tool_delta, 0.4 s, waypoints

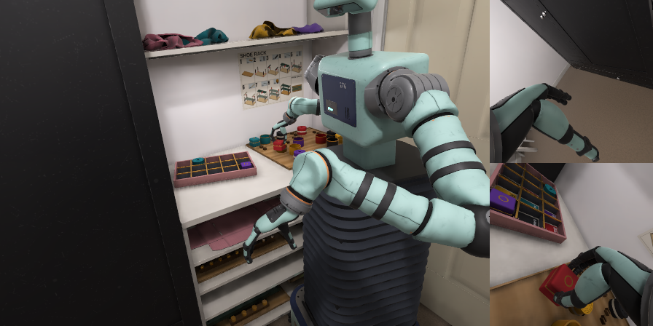R 123 495 1372, 0 100 0, -84 0 54, 41, tips 13 13 104, 18 66 105, 3 67 105. L 17 428 508, 0 100 0, 97 0 24, 81, tips 13 10 103, 18 -89 104, 3 -90 105. Base. Camera 590, -4 40 92, 100 9 0

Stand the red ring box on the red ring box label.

R570545475499500482485t502519496i499486498m500493499 L500500500500500500500 B500500500
